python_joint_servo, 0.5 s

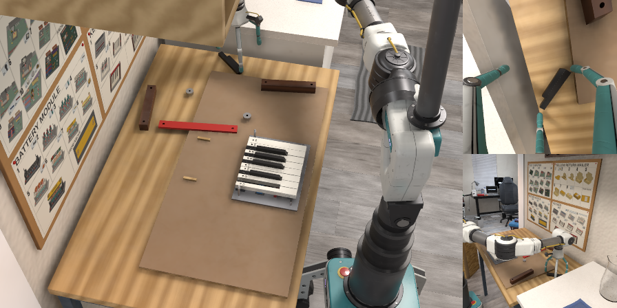R joints 98 84 -96 71 -92 89 132, 458 -646 35, -6 -4 -100, 82 57 -7, 150, tips 0 -81 200, 70 41 200, -71 41 200. Torso joints 285. Base. Camera 419 1043 1513, 3 -64 -77, -100 -3 -1
arm.servo_j([1.712, 1.467, -1.682, 1.240, -1.601, 1.559, 2.303])
arm.gripper.move(0.150)
arm.move_thumb(0.000, -0.081, 0.200)
arm.move_index(0.070, 0.041, 0.200)
arm.move_middle(-0.071, 0.041, 0.200)
torso.move(0.285)
base.move(0.000, 0.000, 0.000)

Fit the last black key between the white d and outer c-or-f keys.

arm.servo_j([1.674, 1.464, -1.695, 1.235, -1.588, 1.509, 2.301])
arm.move_index(0.071, 0.041, 0.200)
